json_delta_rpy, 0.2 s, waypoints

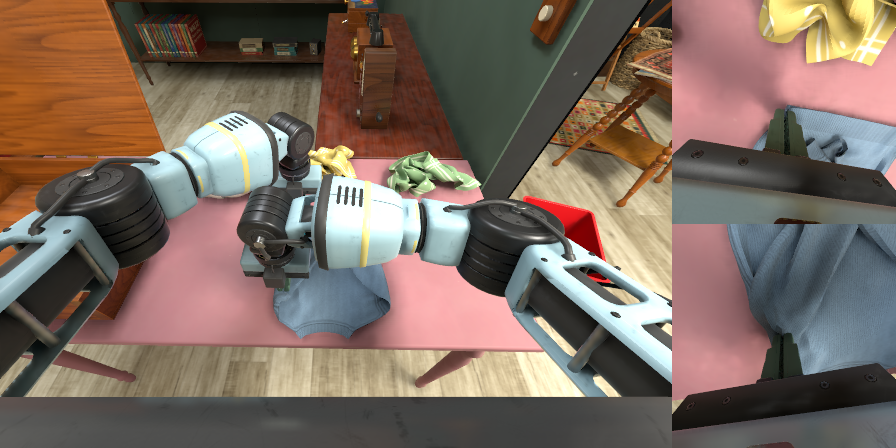R 428 106 26, -1 4 -100, -1 -100 -4, 2. L 636 89 21, 0 1 -100, -1 -100 -1, 3. Base. Head 0 52. Camera 184 0 536, 62 0 -79, 0 -100 0

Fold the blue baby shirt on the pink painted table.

{"right": {"position": {"x": -0.7, "y": -5.8, "z": 10.5}, "rotation": {"roll": 2.2, "pitch": 0.0, "yaw": 0.0}, "grip": 0.05}, "left": {"position": {"x": 0.0, "y": -2.9, "z": 7.6}, "rotation": {"roll": 1.5, "pitch": 0.0, "yaw": 0.0}}, "base": {"forward": 0.0, "left": 0.1, "turn_left": 0.0}}
